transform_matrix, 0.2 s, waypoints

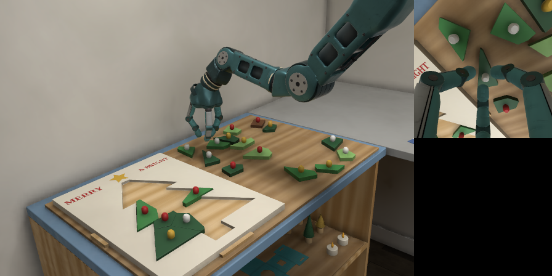R 641 51 86, 6 4 -100, -86 -50 -8, 25, tips 0 -21 152, 18 11 152, -18 10 152. Base. Camera -279 785 566, 72 -58 -39, -64 -76 -6
matrix: 0.498 -0.865 0.062 0.641 -0.867 -0.497 0.043 0.051 -0.006 -0.075 -0.997 0.086; gripper: 0.025; thumb: 0.000 -0.021 0.152; index: 0.018 0.011 0.152; middle: -0.018 0.010 0.152
base: 0.000 0.000 0.000

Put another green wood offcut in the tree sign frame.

matrix: 0.446 -0.892 0.071 0.663 -0.895 -0.444 0.038 0.003 -0.003 -0.081 -0.997 0.080; index: 0.019 0.011 0.152
